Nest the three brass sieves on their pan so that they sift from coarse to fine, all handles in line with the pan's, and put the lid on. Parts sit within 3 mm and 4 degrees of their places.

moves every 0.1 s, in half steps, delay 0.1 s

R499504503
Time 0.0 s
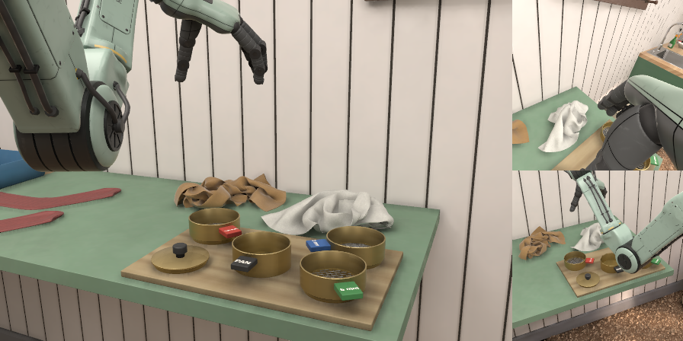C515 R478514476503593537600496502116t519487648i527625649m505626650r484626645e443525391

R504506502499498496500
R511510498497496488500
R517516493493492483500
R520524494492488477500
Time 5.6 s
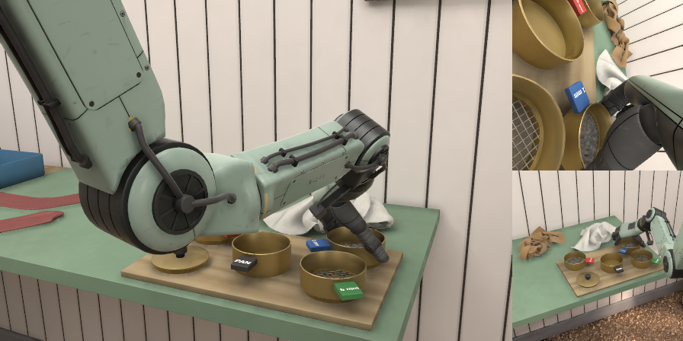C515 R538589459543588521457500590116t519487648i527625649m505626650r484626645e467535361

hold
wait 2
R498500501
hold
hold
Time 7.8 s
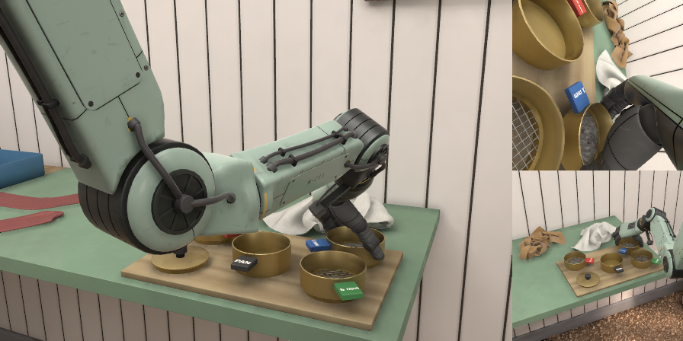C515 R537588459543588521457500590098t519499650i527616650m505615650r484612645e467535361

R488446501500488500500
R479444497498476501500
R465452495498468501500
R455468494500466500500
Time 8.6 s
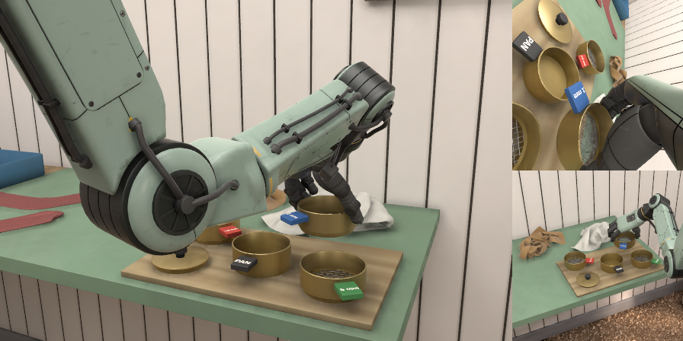C515 R523573457533587536425501567098t520499650i527616650m505615650r484612645e467535361

R449506496499464503500
R448506494499464503500
R448506494498466501500
R445508494500466500500
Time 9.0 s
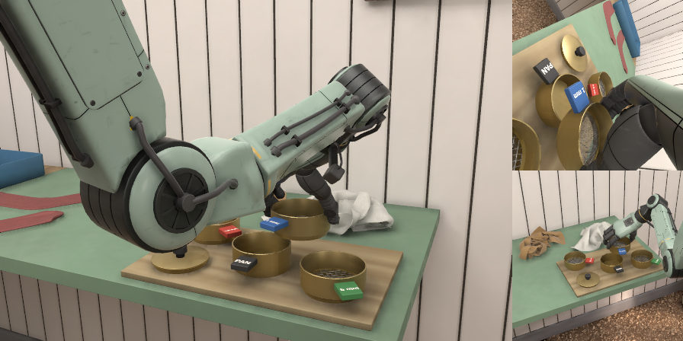C515 R512574455521588543410500544098t520499650i527616650m505615650r484612645e467535362

R443506495500468500500
R446506495498470501500
R452506496498476501500
R462504497498484501500
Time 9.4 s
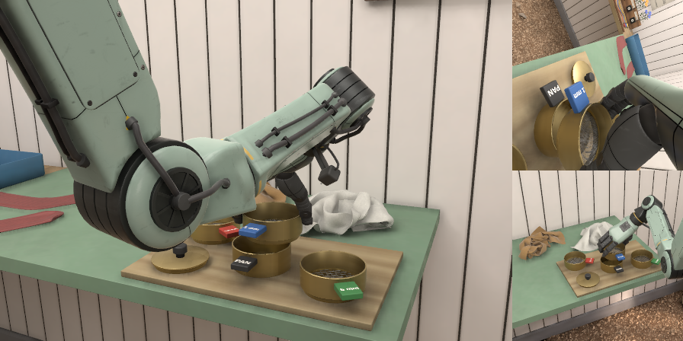C515 R499575454511588547402501522098t520499650i527616650m505615650r484612645e465535363

R479502497
R493502500
hold
hold
hold
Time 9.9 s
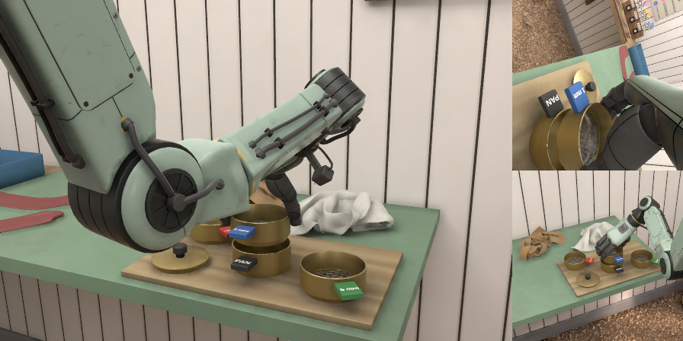C515 R496575454508588547401500517098t520499650i527616650m505615650r484612645e464535363

R498506501500498500500
R499510503
R499512503
R498510501
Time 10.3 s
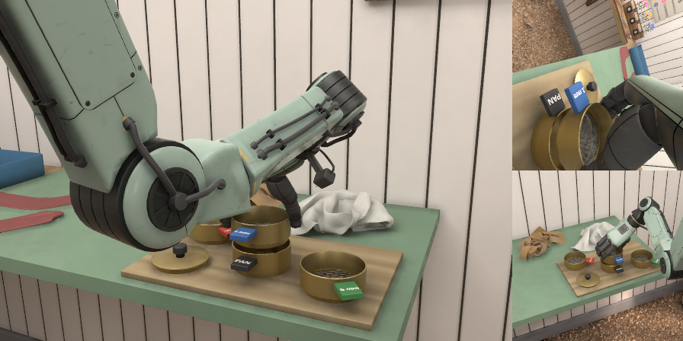C515 R496576454508588547401500516098t520499650i527616650m505615650r484612645e464535363

R498512501500498500500
R498512501
R498510501
R497510499
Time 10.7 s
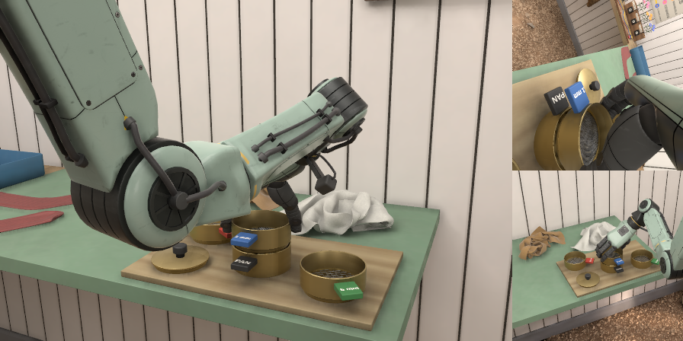C515 R496578454507588547401500515098t520499650i527616650m505615650r484612645e465535363

R497512499
R497512502
hold
hold
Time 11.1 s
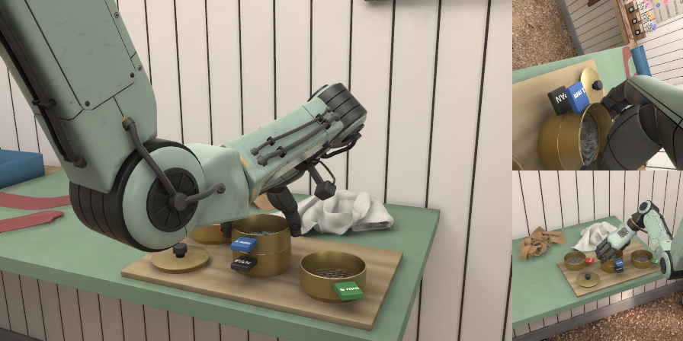C515 R496580454507588547401500515098t519499649i527616650m505615650r484612645e464535363

R498504501t501512501i499491501m501496500
Rt500504501i500497501m500499500
Rt500499500i500501500m500501500
Rr500501500
Ri500501500m500501500r500502500
Rt500499500i500501500m500501500
Rt500498500m500503500r500504500
Rt501494499i500503500m500508500r500508500
Rt501493499i500504500m500508500r500511500
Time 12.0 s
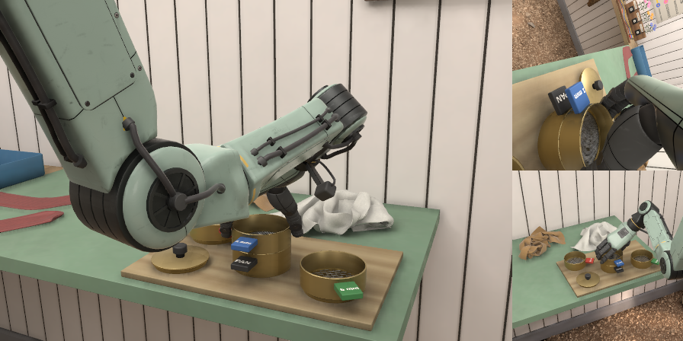C515 R496580454507588547401500515105t519495649i527619650m505618650r484615646e464535363

Rt501493499r500510500
Rt500496499i500503500
Ri500503500
R497488502i500502499
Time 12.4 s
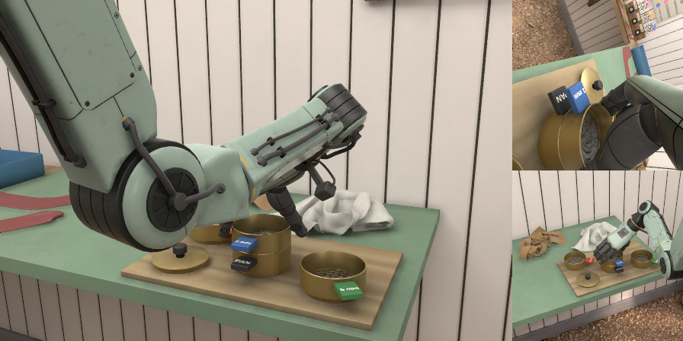C515 R496580454507588547401500515116t520488648i527624649m505625650r484626646e464535363

R497466502
R488456518498496501500
R474456540500492500500
R461474563500488500500
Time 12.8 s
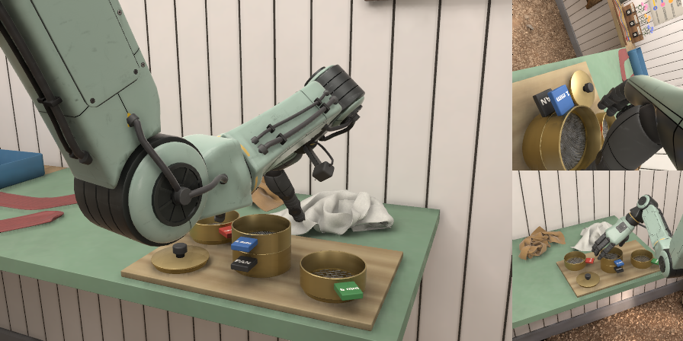C515 R494573456506588547401500513116t520487648i528625649m505625650r484627646e465535364

R451500577500484500500
R445512583500482500500
R445512583500482500500
R449512578500484500500
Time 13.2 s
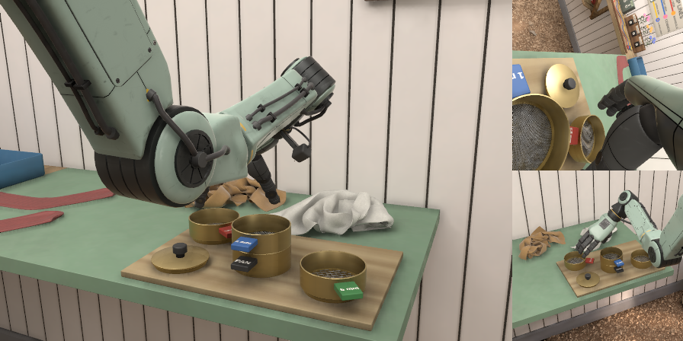C515 R483572473501588547400500501116t519487648i528625649m505625650r484627646e466530376

R453512570501486502500
R462510557501490502500
R473506542502494499500
R485506525
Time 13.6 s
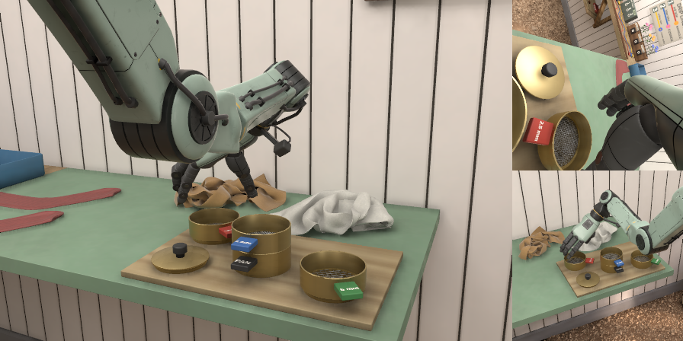C515 R473574487496588547400500492116t519487648i528625649m505625650r484627646e467522390

hold
hold
hold
hold
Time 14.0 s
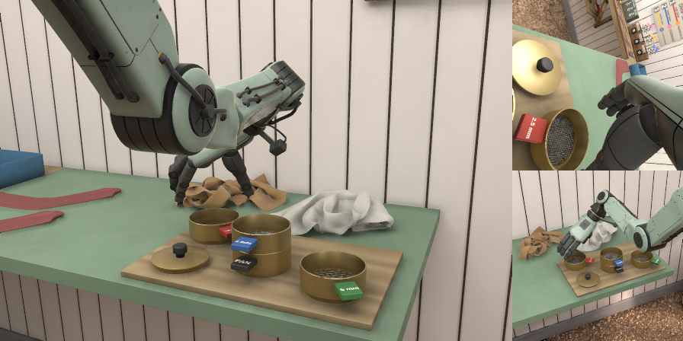C515 R472574489496588548400500491116t519487648i528625649m505625650r484627646e466520392

hold
R498502501
hold
hold
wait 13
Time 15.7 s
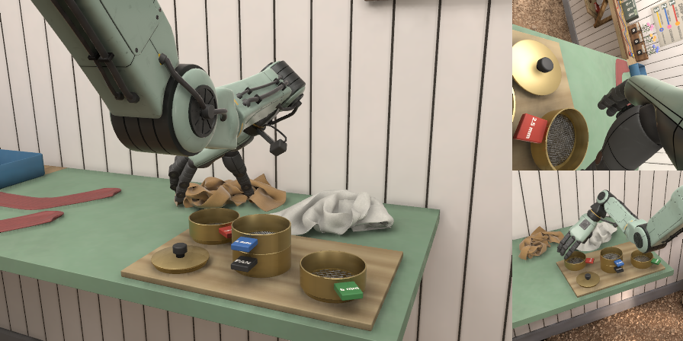C515 R472574489496588548400500491116t519487648i528625649m505625650r484627646e466520392

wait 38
R498506501
R498520501
R498534501
R498538501
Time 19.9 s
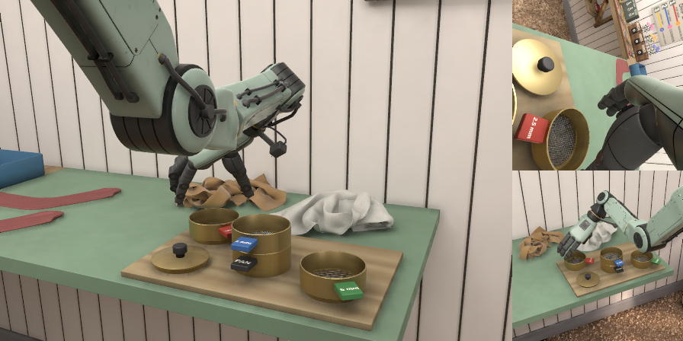C515 R472575489496588548400500491116t519487648i528625649m505625650r484627646e466520392

R501536502500498500500
R500534500
R498534501
R498534501
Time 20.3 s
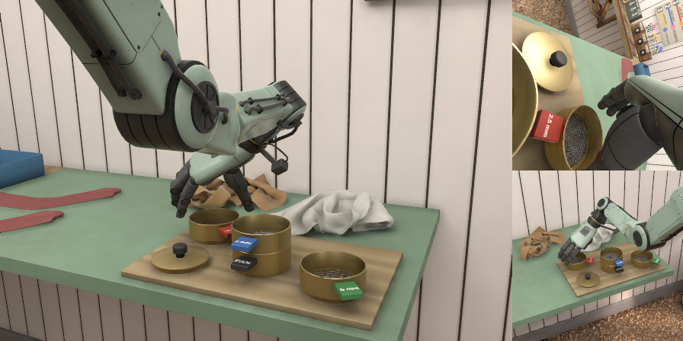C515 R472583489495588548400500490116t519487648i528625649m505625650r484627646e467519393

R498530501
R497520499
hold
hold
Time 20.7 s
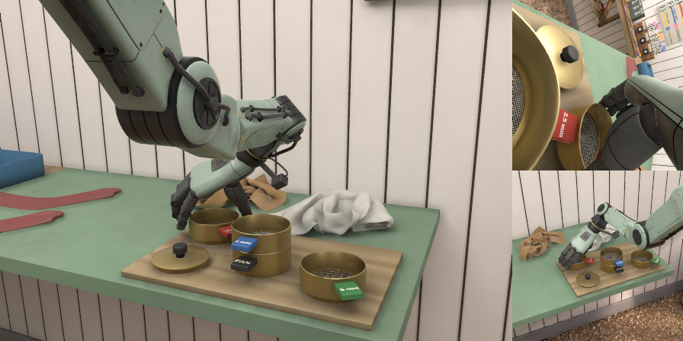C515 R472589489495588548400500490116t519487648i528625649m505625650r484627646e468519394

R498502501
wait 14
Rt500506501i500494501m500498500r500498500
Rt500509501i500490501m500495500r500494500
Rt500512501i500488501m500492500r500491500
